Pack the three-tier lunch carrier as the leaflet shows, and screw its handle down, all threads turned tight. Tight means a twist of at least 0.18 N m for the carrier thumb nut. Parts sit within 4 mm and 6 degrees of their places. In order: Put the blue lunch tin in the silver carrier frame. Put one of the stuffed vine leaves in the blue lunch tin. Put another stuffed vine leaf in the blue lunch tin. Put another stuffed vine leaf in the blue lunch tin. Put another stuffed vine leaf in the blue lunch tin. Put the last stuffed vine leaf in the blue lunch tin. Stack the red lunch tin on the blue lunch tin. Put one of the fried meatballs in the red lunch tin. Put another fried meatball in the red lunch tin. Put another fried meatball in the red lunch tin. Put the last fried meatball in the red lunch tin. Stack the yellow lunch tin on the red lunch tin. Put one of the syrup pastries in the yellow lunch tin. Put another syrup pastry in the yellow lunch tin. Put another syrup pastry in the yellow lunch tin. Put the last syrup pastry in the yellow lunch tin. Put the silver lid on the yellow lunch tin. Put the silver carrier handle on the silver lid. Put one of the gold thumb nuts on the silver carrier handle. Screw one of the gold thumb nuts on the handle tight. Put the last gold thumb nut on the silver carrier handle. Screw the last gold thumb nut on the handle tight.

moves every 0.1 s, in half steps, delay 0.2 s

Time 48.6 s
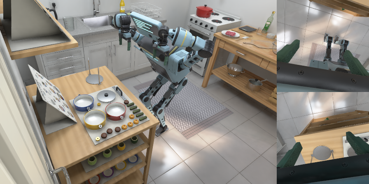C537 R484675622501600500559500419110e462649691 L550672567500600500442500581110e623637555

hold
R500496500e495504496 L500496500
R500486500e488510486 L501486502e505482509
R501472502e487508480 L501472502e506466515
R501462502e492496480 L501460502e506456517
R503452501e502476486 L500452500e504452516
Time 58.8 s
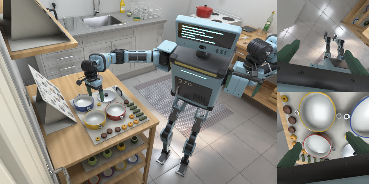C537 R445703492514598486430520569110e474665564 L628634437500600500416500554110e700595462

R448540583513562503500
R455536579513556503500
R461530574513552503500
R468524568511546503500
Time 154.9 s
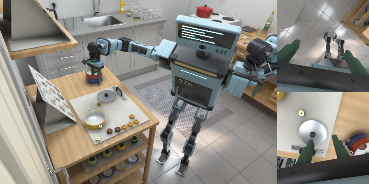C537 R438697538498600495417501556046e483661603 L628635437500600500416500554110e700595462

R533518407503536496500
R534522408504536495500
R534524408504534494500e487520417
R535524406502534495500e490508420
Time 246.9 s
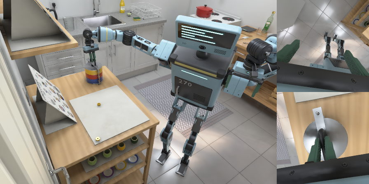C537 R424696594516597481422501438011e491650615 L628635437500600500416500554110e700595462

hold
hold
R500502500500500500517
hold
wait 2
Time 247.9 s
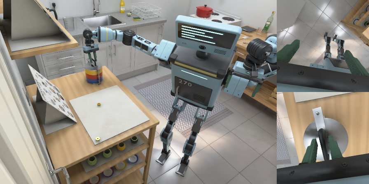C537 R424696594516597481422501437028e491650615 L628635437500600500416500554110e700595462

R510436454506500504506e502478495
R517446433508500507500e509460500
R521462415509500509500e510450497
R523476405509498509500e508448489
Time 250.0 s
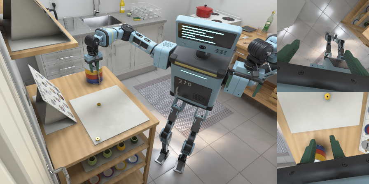C537 R435685541501600499423500436034e484635600 L629635437500600500414500551110e699595464

B511478529
B508485520
hold
hold
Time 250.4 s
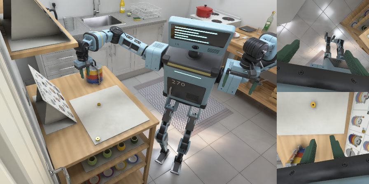C537 R422686524501600499430500429034e467635587 L626634440500600500410500543110e694595473

hold
hold
hold
hold
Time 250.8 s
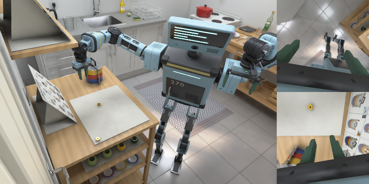C537 R422685521501600499431500428034e464635585 L627635440500600500409500542110e693595474

hold
hold
R508486503500496500500
R518474504500492500500
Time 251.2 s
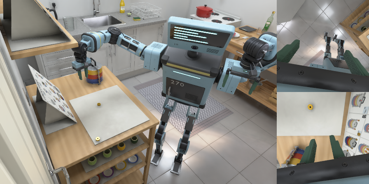C537 R421686521501600499431500428034e464635585 L626635440500600500409500542110e693595474

R537466510501484502500
R550466515500480500500
R546480515500482500500
R534498509500488500500
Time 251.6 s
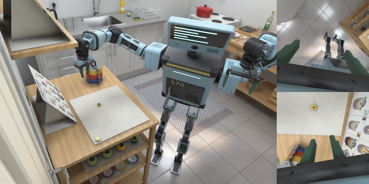C537 R426681522501600499436500423034e466634588 L626635440500600500409500542110e693595474

R518504504
hold
hold
hold
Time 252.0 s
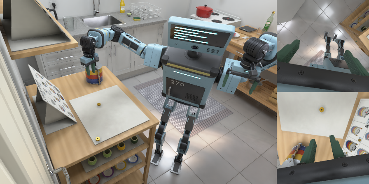C537 R433679524500600499444499417034e468635593 L626635440500600500409500542110e693595474

hold
R497504499499500498500
R493512499498502496500
R488522499495504496500e491526500
R484530499495506494500e487540502
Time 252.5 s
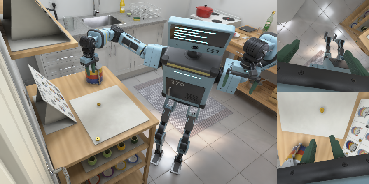C537 R433679524501600499444500417034e468635593 L626635440500600500409500542110e693595474

R482540496494508492500e485546497
R481550489493508490500e486550494
R482560482493508490500e482560487
R485566474492508488500e482564482
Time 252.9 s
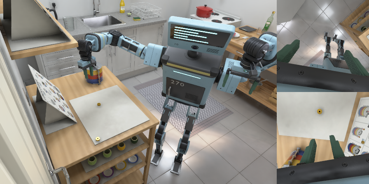C537 R430687524507600494439499421034e465642593 L626635440500600500409500542110e693595475

R489572465494506488500e479570473
R496578453495504487500e479576459
R502578438496502488500e481568449
R509578426497500490500
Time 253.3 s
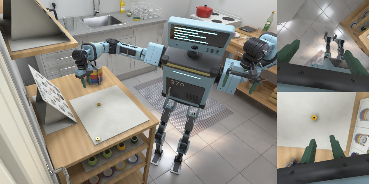C537 R427702517516598488435501424034e461657588 L626635440500600500409500542110e693595474

R516570413498498492500
R524566407501494493500e491554417
R530556397502492495500e496540410
R536544391502490499500e500530403
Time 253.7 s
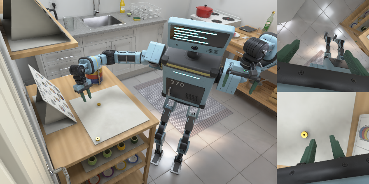C537 R430718500524596487436505423034e458672574 L626634440500600500409500542110e693595474

R541536391504488503500e505524401
R543522390504486507500e510512401
R544510394503486510500e513502403
R543498399504486512500e518492408
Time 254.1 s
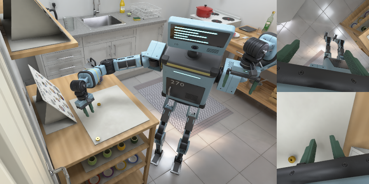C537 R438728476525596492443508418034e458680553 L626635440500600500409500542110e693595474

R540490407503488514500e521486413
R536484416504488516500e524482420
R532480427502488517500e522478430
R531480437502490517500e522478442
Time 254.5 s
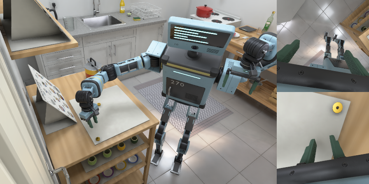C537 R448727454516599496451505413034e461679532 L626634440500600500409500542110e693595474

R524478447501492515500e520478451
R518480457501494511500e519480459
R513482469500496509500
R510488479499496507500
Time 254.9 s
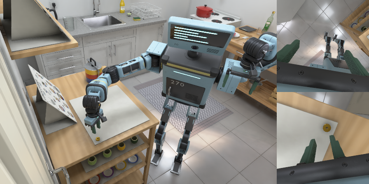C537 R454722441505600499458501409034e467674518 L626635440500600500409500542110e693595474

R504494491
hold
hold
R500512500500496500500
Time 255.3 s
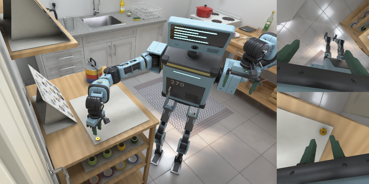C537 R455720437501600499459500409034e469671514 L626635440500600500409500542110e693595474

R497526499500490500500
R496538500501482502500
R496546502501478502500
R498554501500486500500
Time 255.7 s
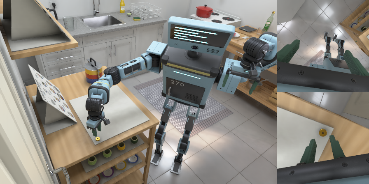C537 R455724437501600499465500407034e469673514 L626635440500600500409500542110e693595474

R500558500
R500546500
R500530500
R500514500
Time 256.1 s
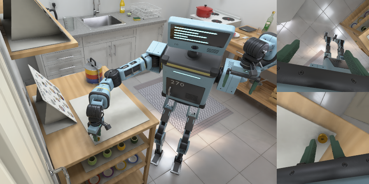C537 R455735437501600500473500404034e470677513 L626635440500600500409500542110e693595474

hold
hold
R500498500500500500466
hold
hold
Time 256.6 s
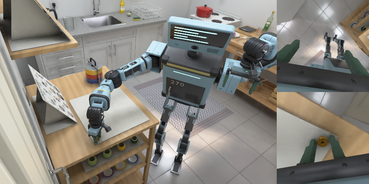C537 R455738437501600499473500404034e471679513 L626635440500600500409500542110e693595474

hold
R500498500
R499482503
R496464513
